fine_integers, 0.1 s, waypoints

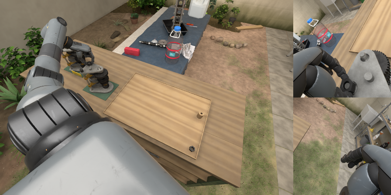R 486 -381 331, 0 0 -100, 100 0 0, 96, tips 17 -13 122, 29 106 123, 6 107 125, -18 107 121. L 332 756 212, 1 -1 -100, -94 33 -1, 12, tips 17 -25 124, 25 -62 125, 6 -45 64, -14 -43 57. Base. Head 43 54. Camera 103 49 722, 43 40 -81, 68 -73 0
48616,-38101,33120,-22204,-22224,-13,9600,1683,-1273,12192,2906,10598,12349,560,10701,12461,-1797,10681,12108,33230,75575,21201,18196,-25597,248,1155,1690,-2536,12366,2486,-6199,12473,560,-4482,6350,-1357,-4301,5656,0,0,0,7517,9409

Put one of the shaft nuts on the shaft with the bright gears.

48609,-38081,33134,-22204,-22224,-1,9600,1682,-1267,12195,2905,10594,12350,560,10697,12462,-1797,10677,12109,33093,75814,20932,21703,-22713,252,1576,1644,-2215,12382,2501,-6560,12490,560,-4489,6349,-1349,-4310,5658,3,1,7,7460,9411
